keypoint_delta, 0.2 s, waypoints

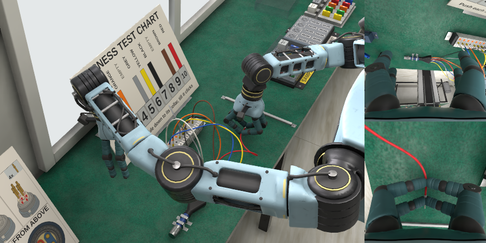R 196 1091 1067, -8 99 -12, -91 -2 42, 0, tips 19 -5 110, 19 8 110, -19 6 108, -19 -6 108. L -115 948 857, 34 94 -4, 33 -8 94, 112, tips 19 66 131, 19 -66 131, -19 -66 131, -19 66 131. Base. Camera 1121, 1 70 71, 100 -1 0

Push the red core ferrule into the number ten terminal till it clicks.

R502485503493499490493499491t500505496i500492495m500494496r500506496 L500500500 B500500500
